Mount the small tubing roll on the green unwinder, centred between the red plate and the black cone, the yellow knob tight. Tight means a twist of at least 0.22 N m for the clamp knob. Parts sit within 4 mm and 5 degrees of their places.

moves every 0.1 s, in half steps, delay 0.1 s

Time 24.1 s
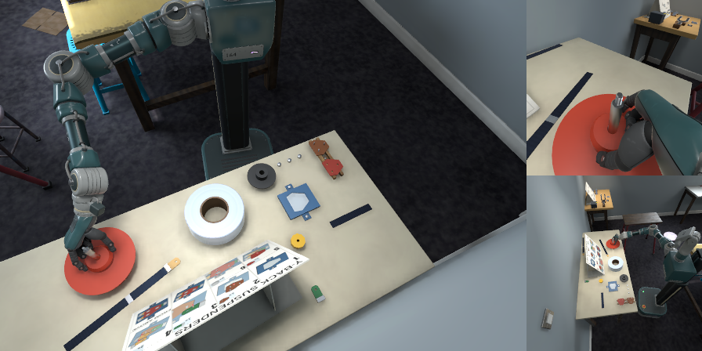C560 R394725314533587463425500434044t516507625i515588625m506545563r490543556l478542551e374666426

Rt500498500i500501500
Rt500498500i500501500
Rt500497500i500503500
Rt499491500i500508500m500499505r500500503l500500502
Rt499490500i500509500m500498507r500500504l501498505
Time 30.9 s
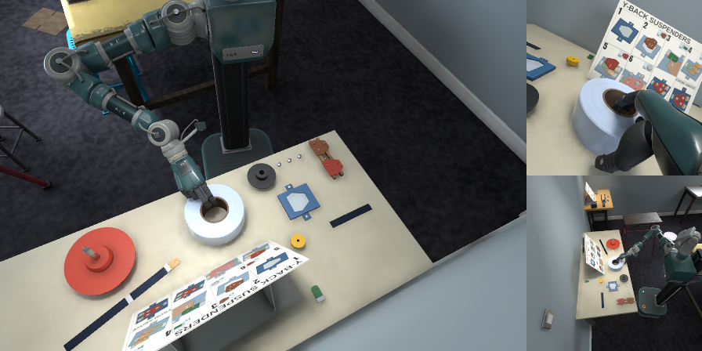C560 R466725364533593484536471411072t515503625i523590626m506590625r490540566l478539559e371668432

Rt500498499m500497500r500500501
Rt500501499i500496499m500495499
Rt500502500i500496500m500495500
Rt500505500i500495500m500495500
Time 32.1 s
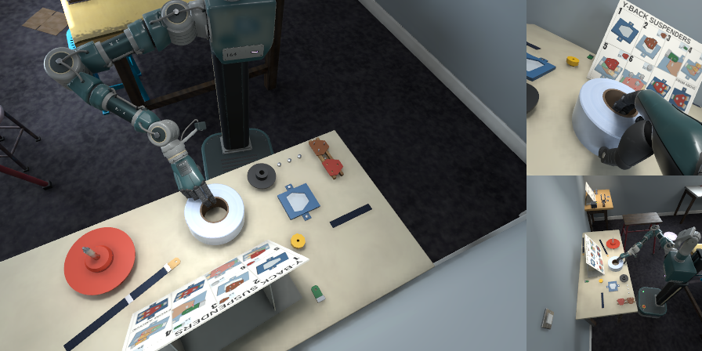C560 R466725363533593484536471411053t515515625i524584625m506584625r490540566l479539559e371668432

Rt500504500
hold
Rt500503500
Rt501512498i499493500m500493499r500500498l500500499
Rt502527493i499485499m500485497r500500497l500500498
Rt503539486i498478497m499479494l501500497
Rr500500497
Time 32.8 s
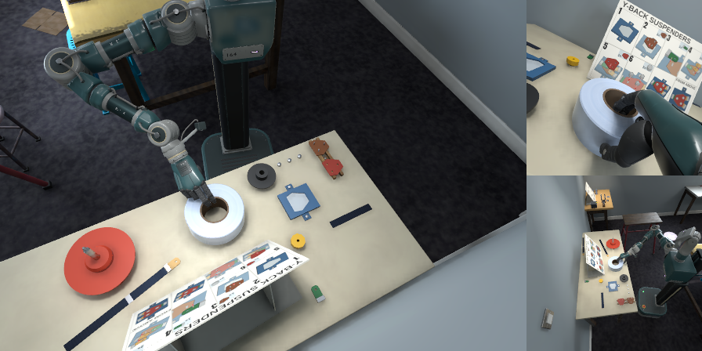C560 R466725364533593484536471411047t516520624i523583625m506582625r490540565l479539559e371668432

R501496503t503539485i499477496m499479494r500500497l501501497
R500484500
R500468500m500478494r500500497l500500498
R498448499498502499500r500500497l500500498
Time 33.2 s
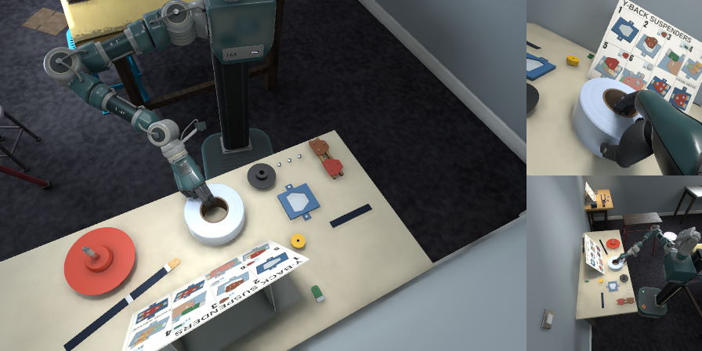C560 R465725363533593485536472411046t515521624i523582625m506581625r490540561l479540555e371668432

R494430498496506499500
R481410489494514498500i499479496m499480493r500501497l500501498
R466396482494524498500
R454392473494532498500
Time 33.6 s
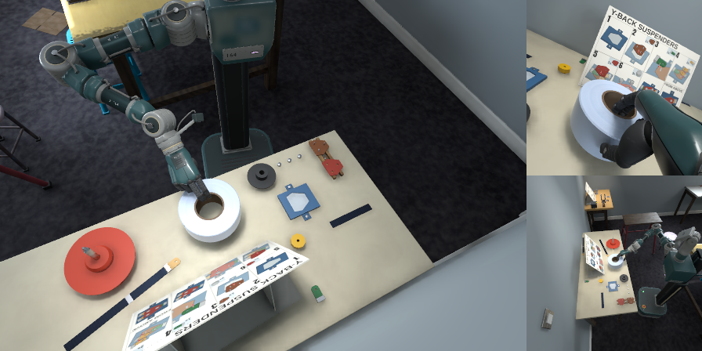C560 R463712362532593483531473409045t516520624i523581626m507580626r490540558l479540553e369664433

R447398471494538498500r500501499l500501499
R445408468494540500500
R446416466494540500500
R444426466496540501500r500501499l500501499e499484496
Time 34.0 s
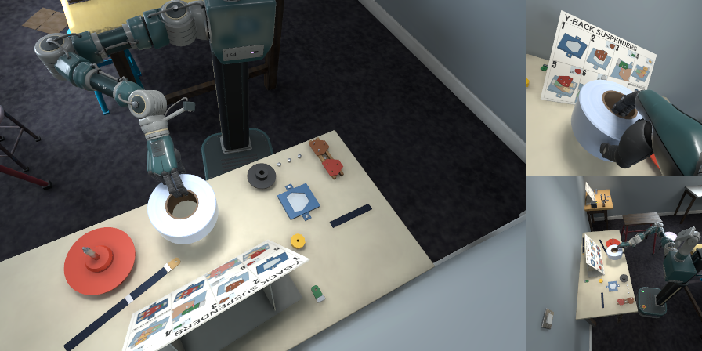C560 R452693355526593475506473404045t516520624i523581626m506580626r490541557l478541551e368660436

R439436464496540501500e502484494
R432452459494540500500e501490496
R426468457493540502500e501496496
R423482454495540502500
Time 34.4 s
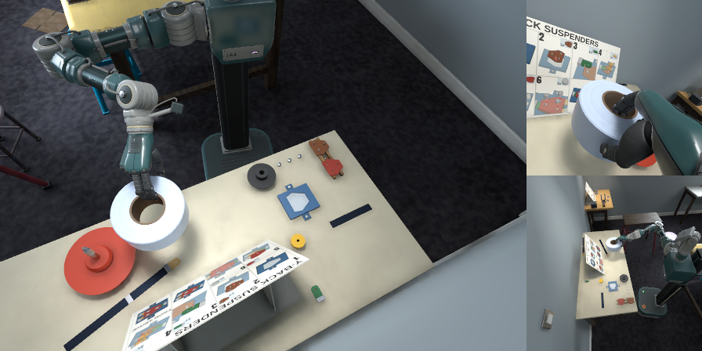C560 R438683347519593469479473406045t516520624i523581626m506580626r490542556l478542551e368657435

R420486451495540502500
R414492449495540502500
R410494447495538502500
R412498448495534502500
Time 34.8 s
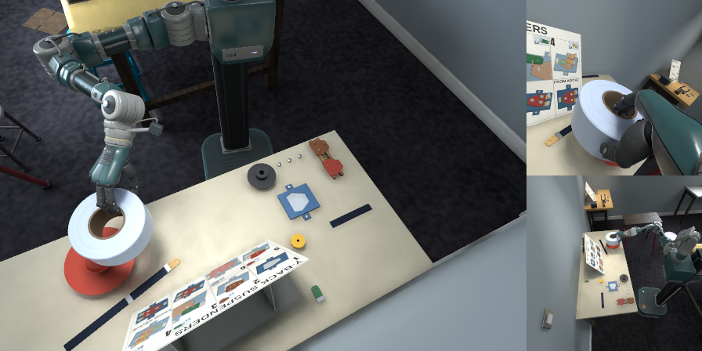C560 R421682336509593466454474415045t516520624i523581625m506580626r490542556l478542551e369657432

R423506454494528504500
R447520469494518504500
R471536486
R491544497
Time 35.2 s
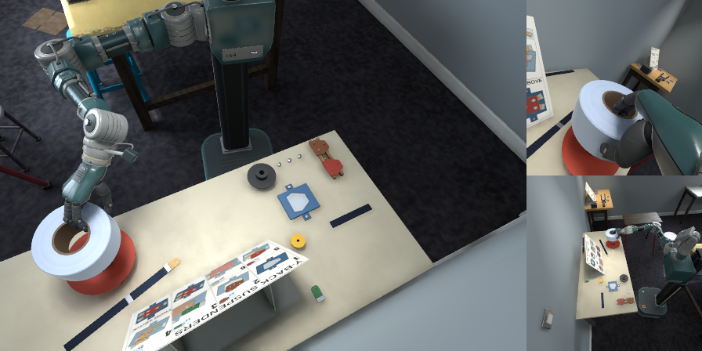C560 R406686327503593465440474425045t516520624i523581626m506580626r490542556l478542551e371658430

R497544501495500502500
R502542505e499504502
R502542505e499504502
R502538505e499506502
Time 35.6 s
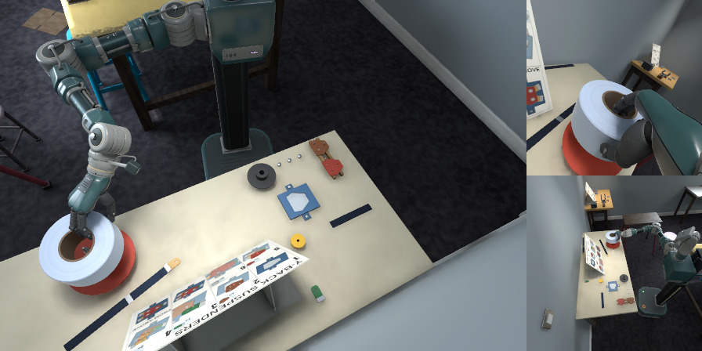C560 R405697326504593464440474425045t516520624i523581626m506580626r490542556l478542551e370660431

R501530504e503508497
R502512505
R502498505
hold
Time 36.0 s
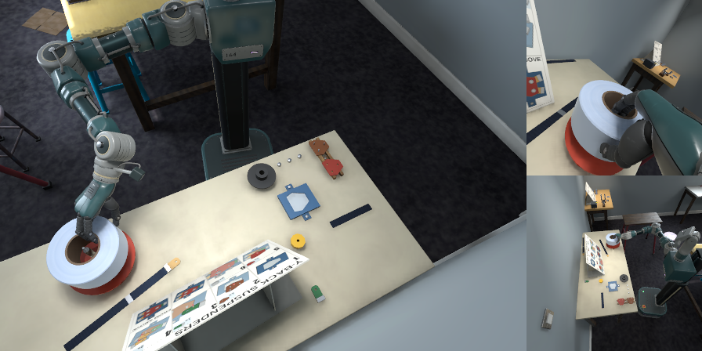C560 R405704326504593464440474425045t516520624i523581626m506580626r490542556l478542551e371661431

R501490504494500504500
R501490503
R501490503494500504500t502539485r499501500
hold
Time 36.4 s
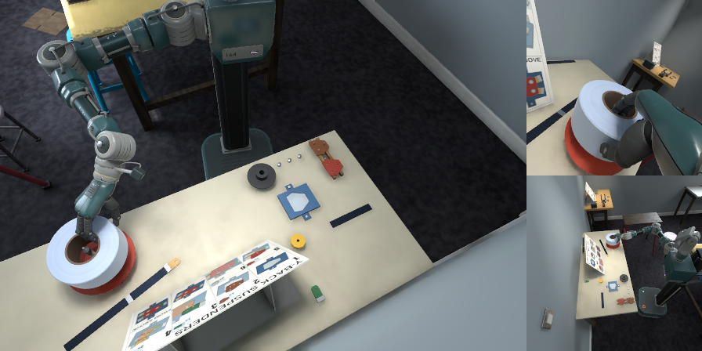C560 R405704326503593464440473425045t516520624i523581626m506580626r490542556l478542551e370661431

R502490505496500505500
hold
R503492503494500504500
R501492503
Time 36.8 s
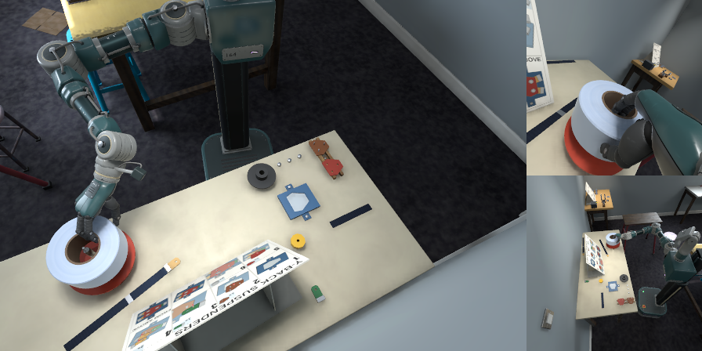C560 R405703326502593464440472425045t515520624i523581626m506580626r490543556l478542551e370661431

hold
R501492504
R499502504
R497514503
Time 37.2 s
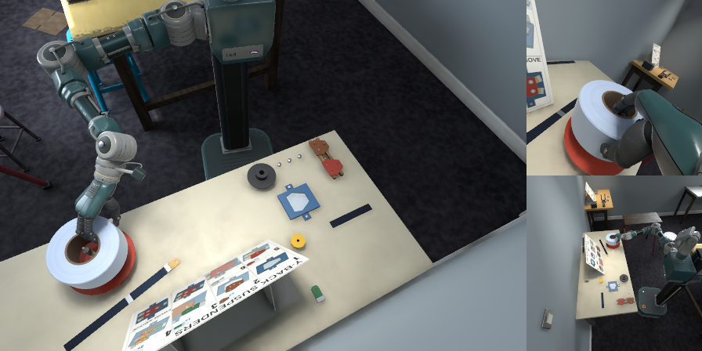C560 R405704326502593463440471425045t515520624i523581626m506580626r490543556l478542551e370661431

R497524503494500504500
R499524502
R503520503494500504500
R502516505
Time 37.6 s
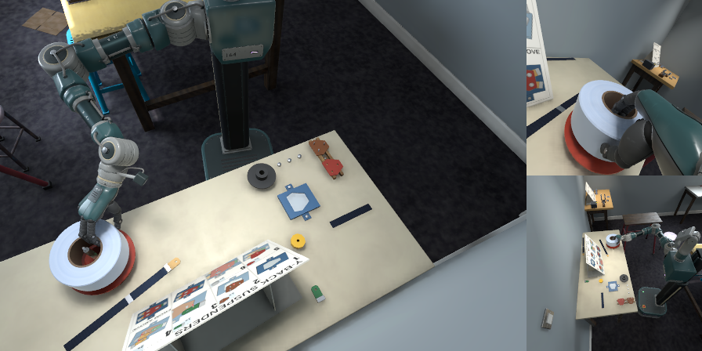C560 R404710326502593462440471425045t515520624i523581626m506580626r490543556l478542551e371663431

R502510505494500504500
R501506504
R501504503
R501504503
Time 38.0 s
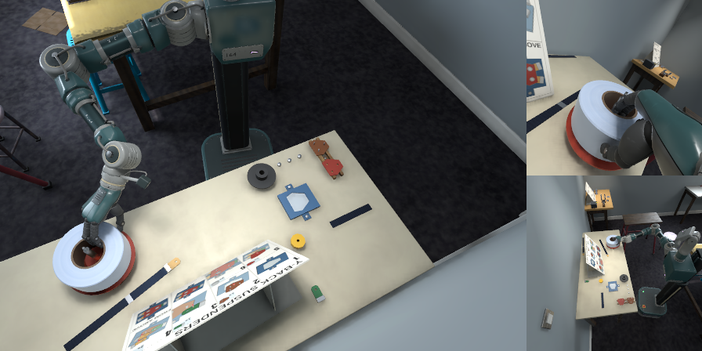C560 R404714326501592462441470425045t515520624i523581626m506580626r490543556l478542551e371664431

R501504503
R501504504
hold
hold
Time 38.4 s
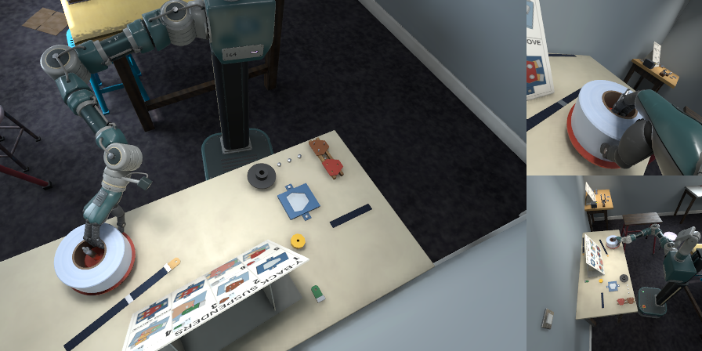C560 R404716326501592461441469426045t515520624i523581625m506580626r490543556l478542551e371664430

R501492503
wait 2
R502492505495500502500
hold
R501492503497500503500
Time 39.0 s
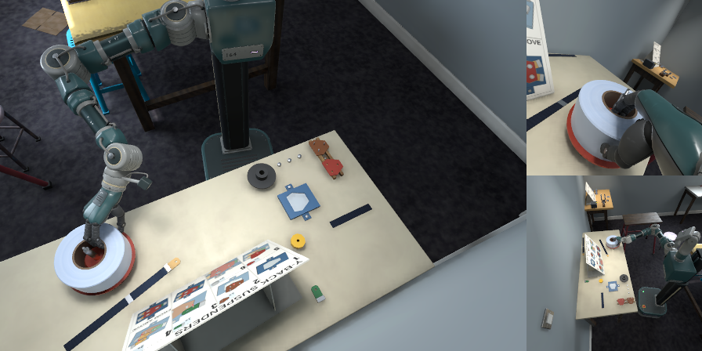C560 R404716326501592461441469426045t515520624i523581625m506580626r490543556l478542551e371664430

R501492503
hold
hold
R501498503500500500500t501526493i500486498m499486496
R501502503t500506499i500497500m500497499
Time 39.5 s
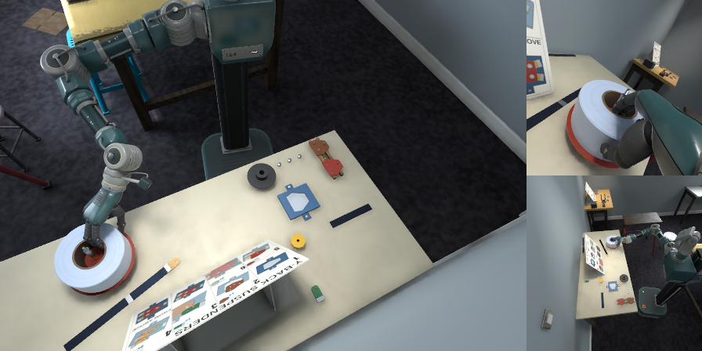C560 R404716326501592462441470426045t515520624i523581625m506580626r490543556l478542551e371664430

Rt500499500i500501500m500501500
R503504503t500499500i500502500m500502500
R503504503499500502500t500499500i500502500m500502500
Rt500498500i500502500m500502500
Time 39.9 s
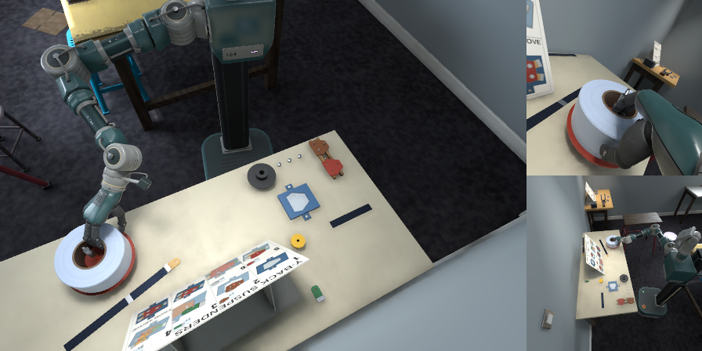C560 R404716326501592462440470426050t515518624i523583626m507582626r490543556l478542551e371665430

Rt500491500i500506500m500506500r500499502l500499501
Rt500487500i500509500m500508500r500500504l501497503
Rt500491500i500506500m500505500r500499504l500499504
Ri500501500m500500499r501497504l501498504
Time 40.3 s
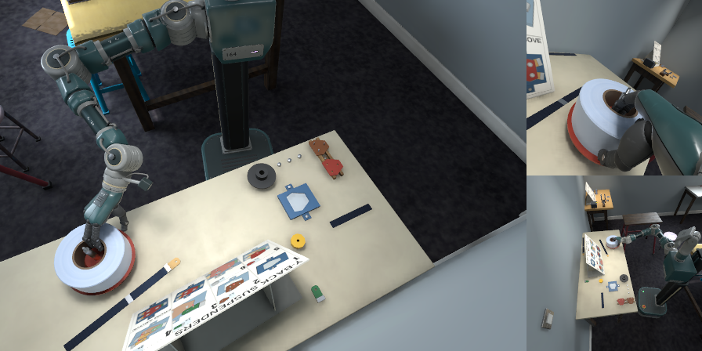C560 R404716326501592462441470425066t515508624i523591626m507589626r490542559l478540553e371665430

Ri501497500m500497500r500498504l501499506
Ri501496500m500497500r500499505
R502496501i500496500
Rr500500502
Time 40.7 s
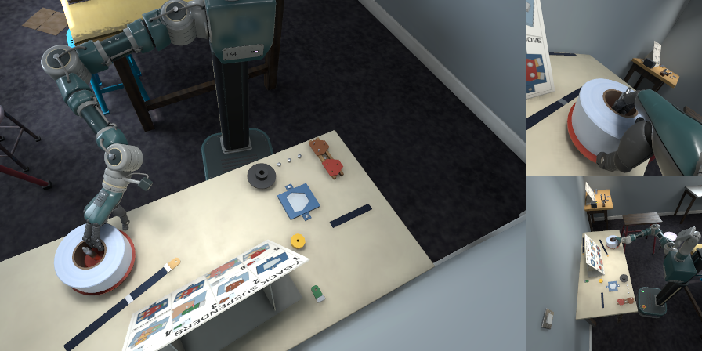C560 R405716326501592462441470425066t515506624i524588626m507587626r490540564l479539559e371665430

R501492503t500501500r500500501
R501480504
R501464504
R502446505
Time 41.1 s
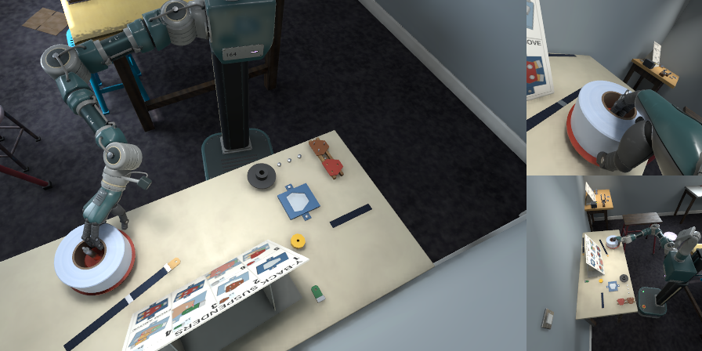C560 R404714326501592462441470425064t515507624i523587626m507587626r490540566l479539559e371664430

R507436509500498500500
R526432522503494499500
R549440534505488498500
R575468545505482498500
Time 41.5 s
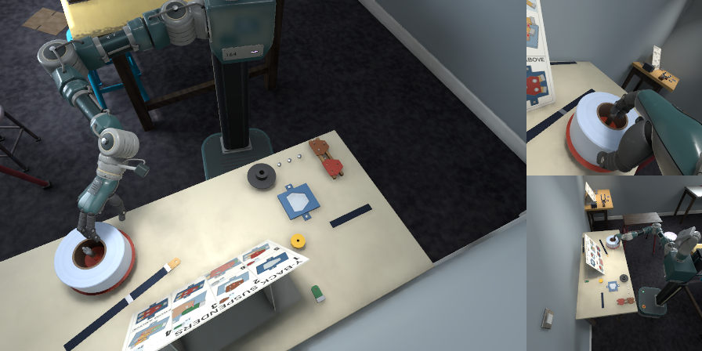C560 R408702329502593463442471424064t515507624i523587626m507587626r490540566l479539559e370662432

R590498551506476496500
R597514555508474494500
R597514555508472494500
R597512555508470494500e505500491
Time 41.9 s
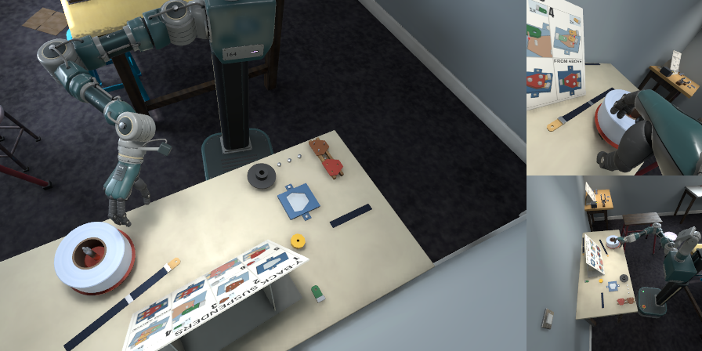C560 R426701339511594468455476414064t515507624i523587626m507587626r490540566l479539559e370662432

R598514553509468493500e506498489
R598512553511466493500e510500484
R597514555511466493500e510502482
R597514555511466493500e514504477
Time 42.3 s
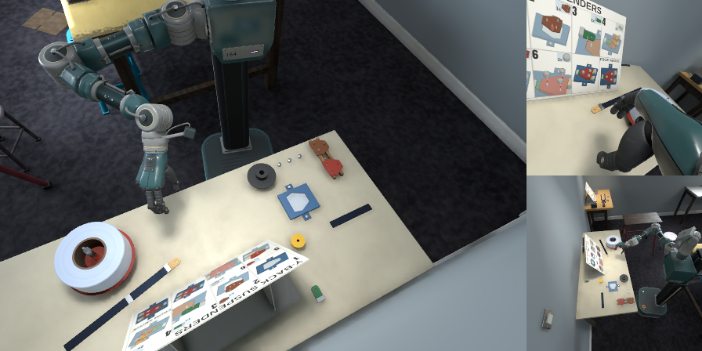C560 R446704350521595478475483405064t515507624i523587626m507587626r490540566l479539559e371662429

R596514553509468493500e515510476
R598512553509466493500
R598514553511466493500
R598514553511468493500
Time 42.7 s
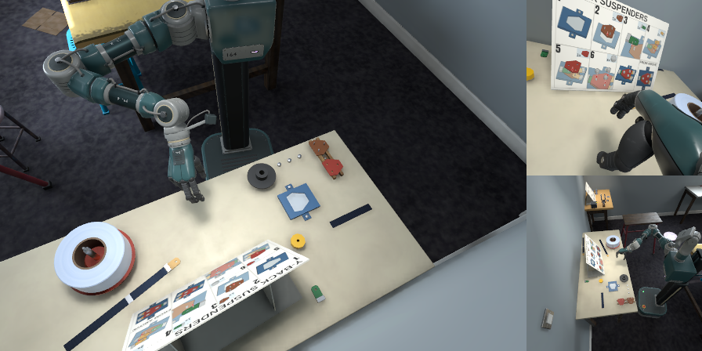C560 R466707361529595490497491400064t515507624i523587626m507587626r490540566l479539559e375664424

R598514553509470493500
R598512553509470493500
R598514553508472494500e546514453
R598514553508474494500
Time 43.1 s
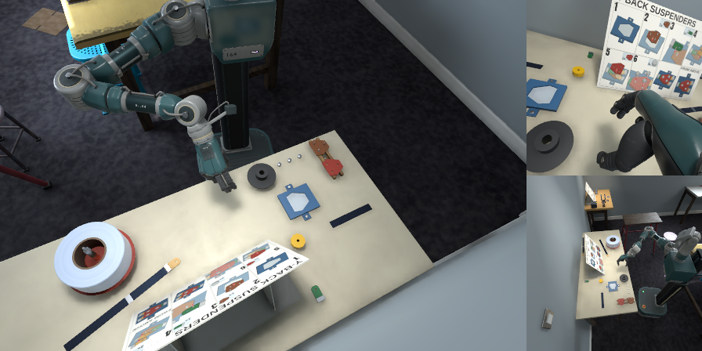C560 R486710372534594504519497402064t515507624i523587626m507587626r490540566l479539559e383668415

R594518552506478496500
R580528545506482496500
R562538534503488497500
R539538522
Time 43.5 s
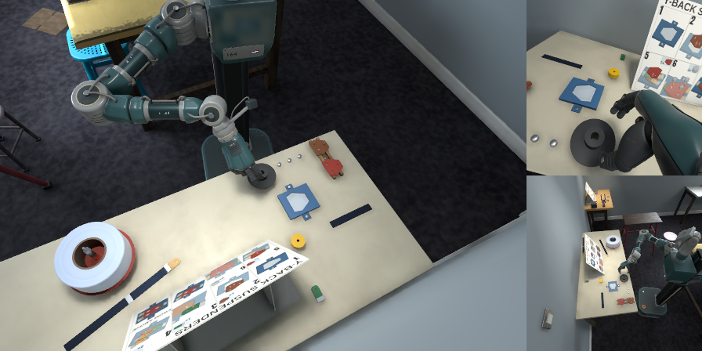C560 R505716382535593513533501406064t515507624i523587626m507587626r490540566l479539559e396674404

R521532514
R508518507500498500500
hold
R502498501500500500500
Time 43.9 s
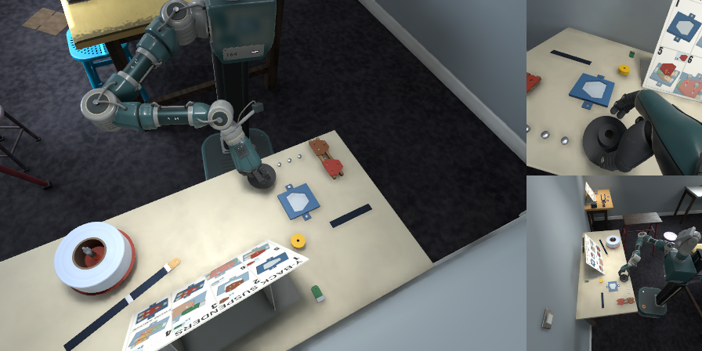C560 R507721384535592514535501406064t515507624i523587626m507587626r490540566l479539559e399677403

R500498500
hold
Rt500497501i499504501m499493498
Rt500491501i496511501m498473486
Rt500485500i494516499m499463468
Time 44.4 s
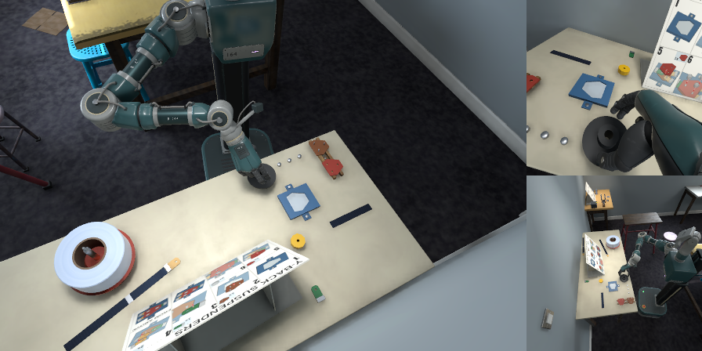C560 R507721384536592514534501406065t515506625i523589626m506583624r490540566l479539559e398677404

Rt500484498i493514497m500466456
Rm502483463
hold
hold
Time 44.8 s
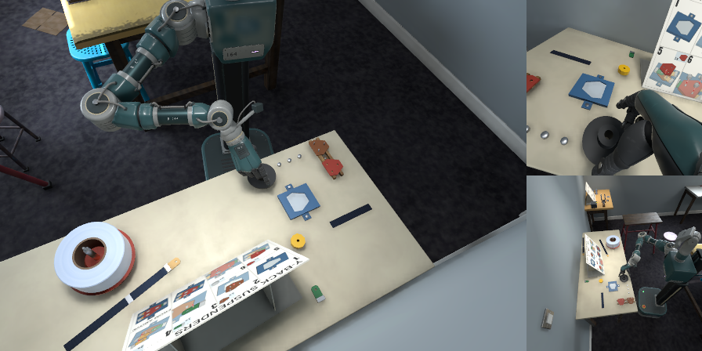C560 R507721384536592514534501406070t515489623i516605624m506544578r490540566l479539559e398677404

hold
R501500503t500508501i500496501
R501504503t500514501i500491501
R502508501498500499500t500516501i500489501
R502512501t500513500i500487500e497500501
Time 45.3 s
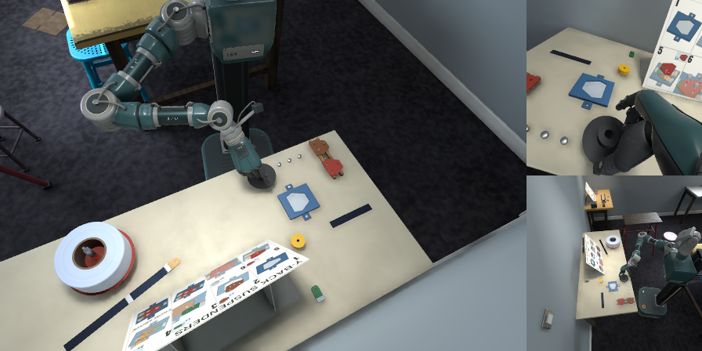C560 R507721384536592514534501406058t515498624i515599625m506544575r490540566l479539559e398677404

R501512503t500506500i500487500
R501510503t500506500i500494500
R501510503t500504500i500498500
R501510503t500511500i500493501m500500498r500500499
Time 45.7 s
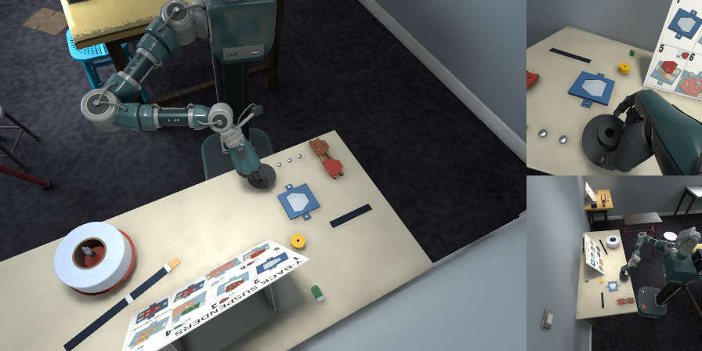C560 R507723384536592513534500406042t515508624i515586625m506544575r490540566l479539559e398678404

R501510503t500501500i500498500m500500499r500500501
R501510503t500506500i500492500m500500499r500500499
R501512503t500496500i500501500m500500501r500500501
R501512503
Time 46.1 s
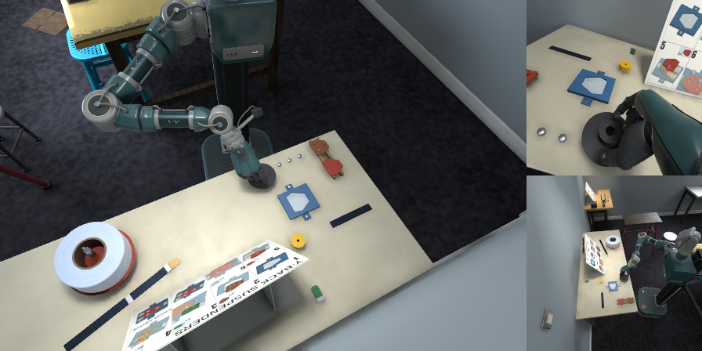C560 R507726384536592513534500406033t515514624i515581625m506544574r490540565l479539559e398679404

R502510501
hold
hold
hold
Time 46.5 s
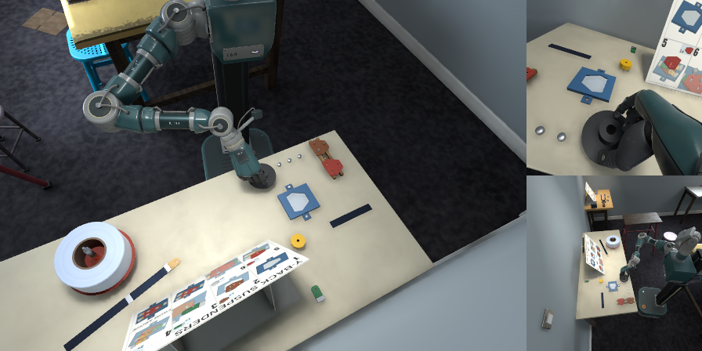C560 R507727384536592513534500406038t515510624i515583626m506544574r490540566l479539559e398680404

hold
hold
hold
R499500502
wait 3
Rt500504500i500497500
Rt500506500i500496500
Ri500496500
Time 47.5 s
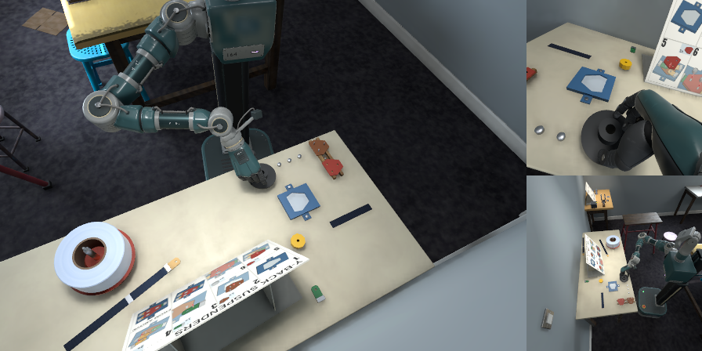C560 R507728383536592513534500406036t515512624i515582626m506544574r490540566l479539559e398680405

Rt500504500i500495500
Rt500503500i500495500
Rt500503500i500494500
Rt500504500i500494500
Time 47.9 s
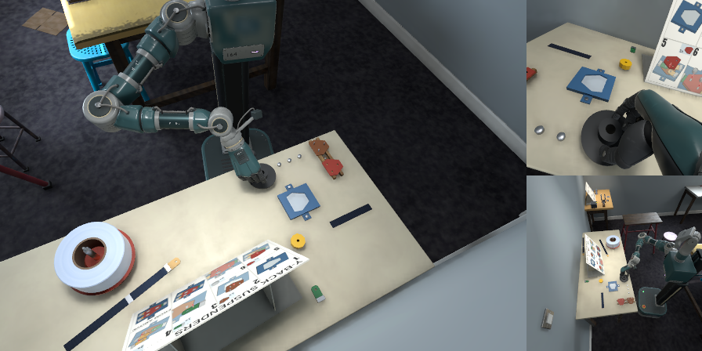C560 R507728383536592513534500406028t515517624i515576626m506544574r490540566l479539559e398680405

Rt500504500i500494500
Rt500504500i500499500
Rt500501500
Rt501508499i501490498m500500499r500500499
Rt501518496i502478494m500500497r500500497l500501498
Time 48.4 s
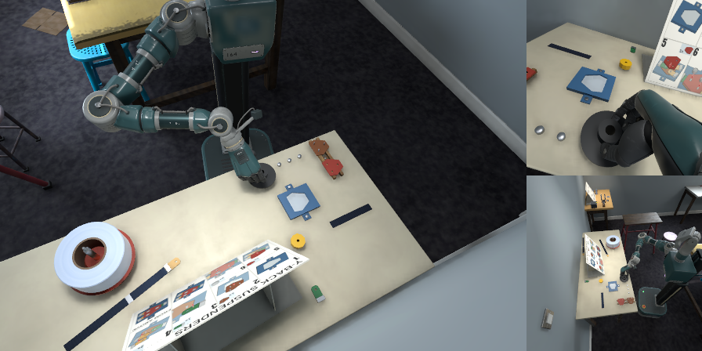C560 R507728384536592513534500406023t515520625i515573626m506544574r490540566l479539559e398680405

Rt502528492i504470490l501500497
Rt502528491m500500497r500500497
R501496503t502530491i504472490m500500497r500500497l501500498
R501486503t503529491m500500497r500500497l500500498
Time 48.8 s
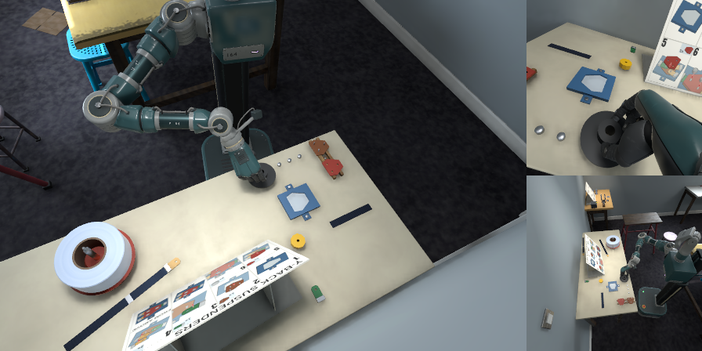C560 R507728383536592513534500406020t515522624i516569626m507544571r490540563l479539557e398680405

R502470501m500500497r500500497l500500498
R498452499m500500497r500500497l500500498
R487440493498504499500
R466432482500510500500m500500497r500501497l500501498
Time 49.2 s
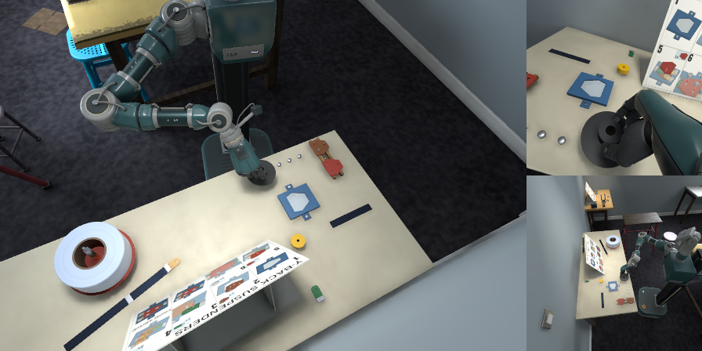C560 R506721383536592513534500406020t515522624i514569625m507544567r490540559l479539554e398678404

R447428469500516500500e457452521
R431428461500520500500m500500497l500501498e449448531
R422432456499524502500e444454538
R419436453499526502500m500501498r500501499l500501499e448458541
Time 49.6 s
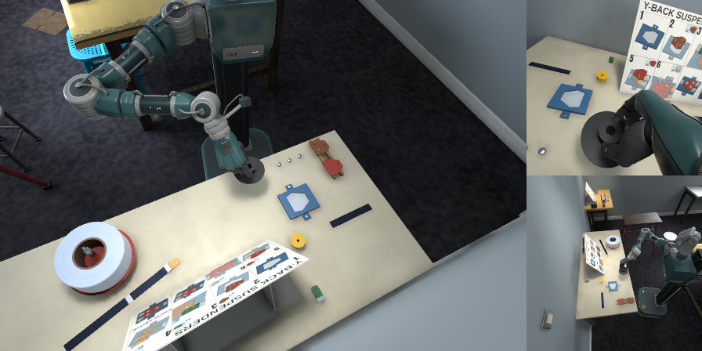C560 R495707376538592508523500403020t515522624i514569625m507544564r490541557l478540552e390669408

R420438451500528500500
R415442451500530500500
R413446451500532500500r499502499l500501500
R410454447499532502500
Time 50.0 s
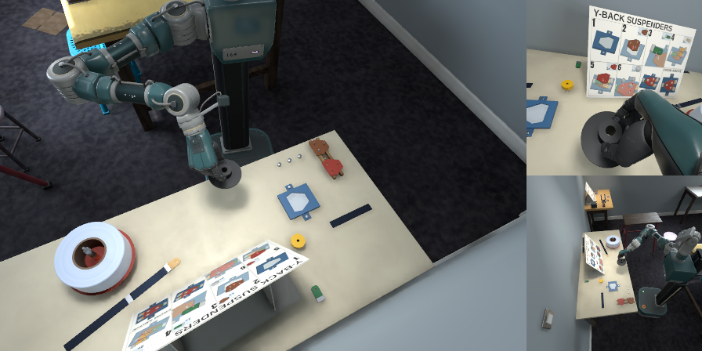C560 R477695366539592501503500400020t515522624i514569625m507545563r490542556l478541551e381662416

R409464445499532502500
R407472446500532500500
R407480446500534500500
R405488445499534502500
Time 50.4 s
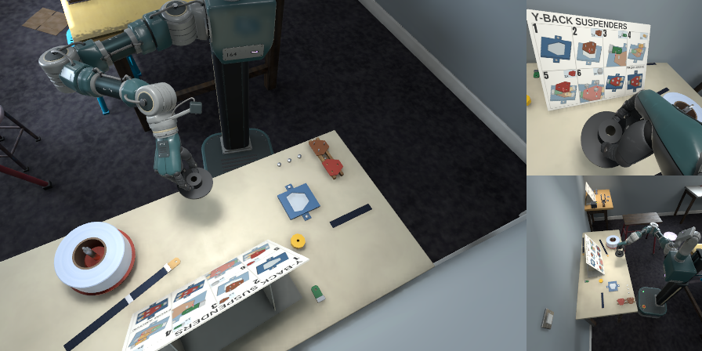C560 R458688354538592492480500402020t515522624i514569625m507545563r490543556l478542551e375659423

R405496444499534502500
R405498444500534500500e487492519
R403498443500534500500
R403496443499532502500
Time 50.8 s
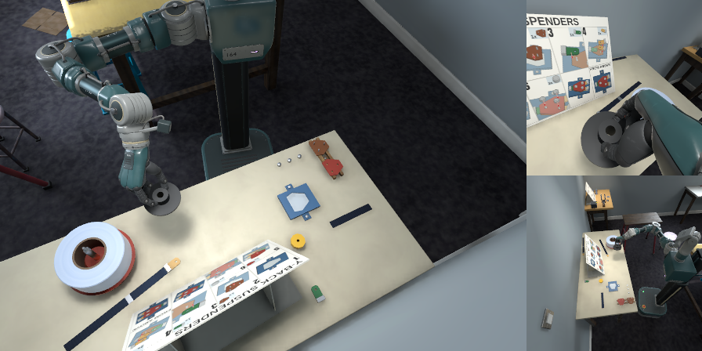C560 R438687342535592484457501410020t515522624i514569625m507545563r490543556l478542551e372658427

R403498445499530502500
R405498445497530501500
R405498444497530501500
R405498444499526502500
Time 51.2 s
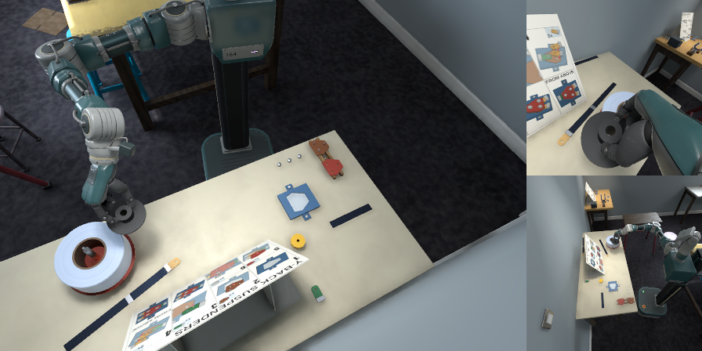C560 R418687330531592476439500421020t515522624i514569625m507545563r490543556l478542551e372658428

R407498444500524500500
R416500449500520500500
R430502458497516501500e510498482
R454510473497510501500e506496489
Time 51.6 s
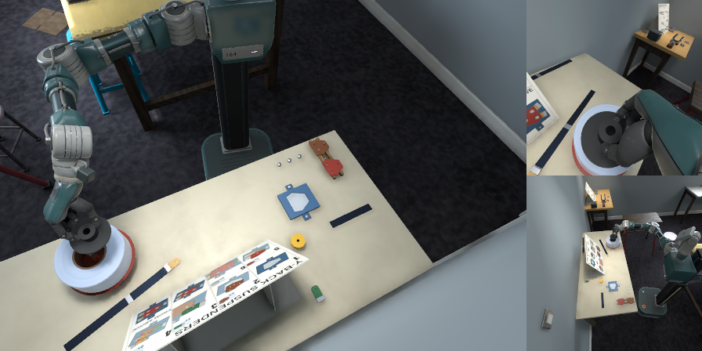C560 R399687318527592473427501431020t515522624i514569625m507545563r490543556l478542551e374659425

R475514487
R491510495
hold
hold
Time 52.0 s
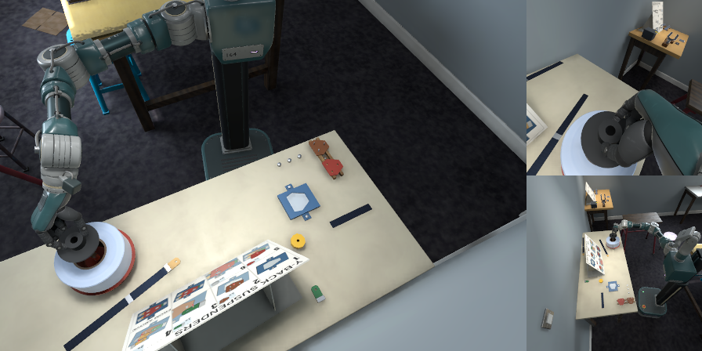C560 R394690315526592471425500434020t515522624i514569625m507545563r490543556l478542551e374658424

hold
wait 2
R501500503
R500502500
R501506498
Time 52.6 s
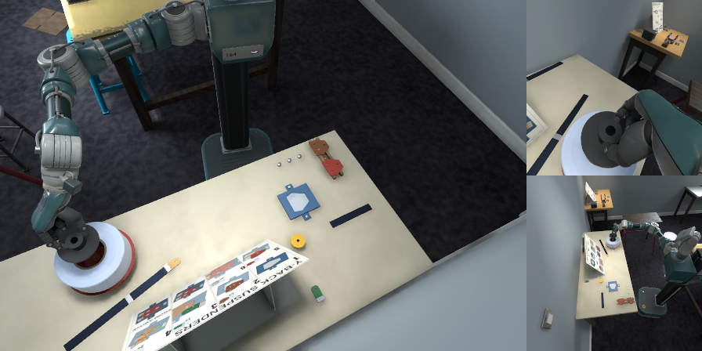C560 R394690315526592471425500434020t515522624i514569625m507545563r490543556l478542551e375658424

R501508496
R501510498499500497500
R502510501
R501508504
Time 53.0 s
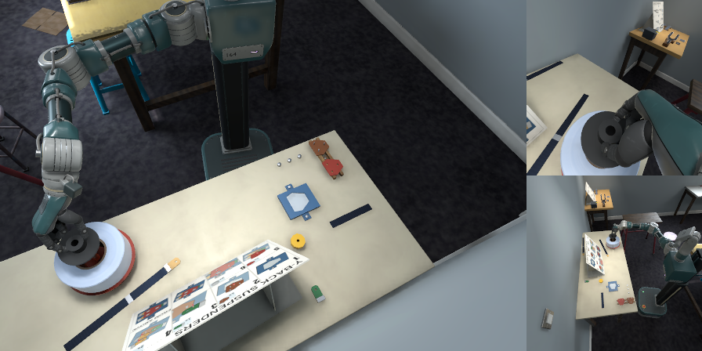C560 R394692313526592471425500434020t515522624i514569625m507545563r490543556l478542551e375659423

R501508504
R501508503
R503510503
R503510503
